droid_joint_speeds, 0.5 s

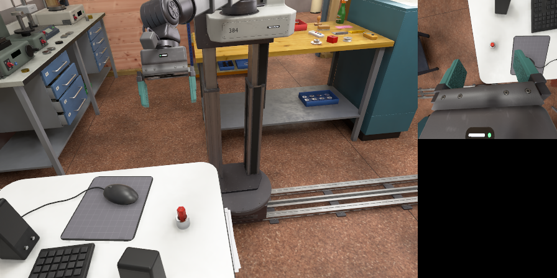R joints 27 119 98 18 -60 -33, 704 -282 337, 57 0 -82, 1 -100 0, 94. Torso joints 912. Camera 1251 -235 602, -82 5 -57, 10 99 -6

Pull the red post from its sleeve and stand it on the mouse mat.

[0.00, 0.000, 0.000, 0.00, 0.00, 0.00, 0.00, -0.044]
